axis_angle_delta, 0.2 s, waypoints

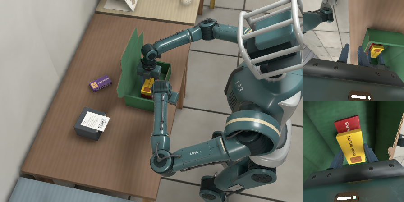R 535 -150 849, -1 16 -99, -100 1 1, 55. L 401 -17 944, -2 -37 -93, 99 -11 2, 26. Base. Camera 168 845 2222, 19 -54 -82, -96 -29 -3

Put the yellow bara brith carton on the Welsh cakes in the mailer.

right position: 0.1 0.0 -0.8; rotation: 0.12 -0.36 -0.92 0.8; gripper: 7.1
left position: 0.0 0.0 0.0
base: 0.0 0.1 0.0
